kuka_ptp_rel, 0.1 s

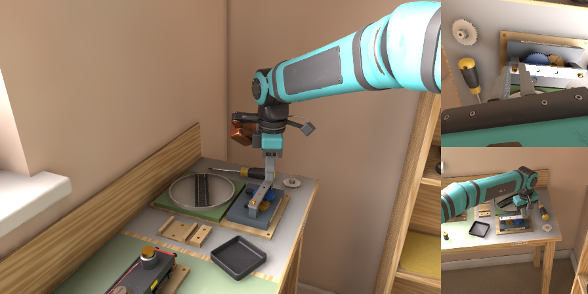R joints 50 11 100 0 69 -66, 504 -524 76, 0 0 -100, -29 96 0, 16. Camera 338 214 494, 34 -84 -42, -93 -37 -1

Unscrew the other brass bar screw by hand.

GRIP(23.0)
